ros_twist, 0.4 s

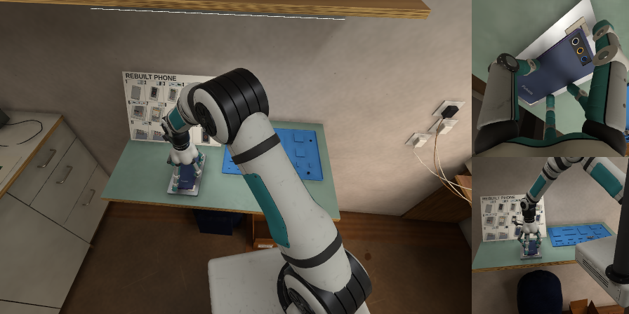R 574 272 41, 0 0 -100, -26 -97 0, 65, tips 0 -41 146, 94 -30 143, 24 33 146, -24 33 146, -98 -32 141. Base. Camera 16 176 817, 60 -11 -80, -17 -99 0

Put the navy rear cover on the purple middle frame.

twist: {linear: {x: 0.000, y: 0.000, z: 0.000}, angular: {x: 0.00, y: 0.00, z: 0.00}}
gripper: {position: 0.072}
thumb: {thumb_x: 0.000, thumb_y: -0.013, thumb_z: 0.002}
index: {index_x: 0.037, index_y: -0.011, index_z: -0.027}
middle: {middle_x: 0.010, middle_y: 0.013, middle_z: 0.002}
ring: {ring_x: -0.009, ring_y: 0.014, ring_z: 0.002}
little: {little_x: -0.029, little_y: -0.009, little_z: -0.027}
cmd_vel: {linear: {x: 0.000, y: 0.000}, angular: {z: 0.000}}
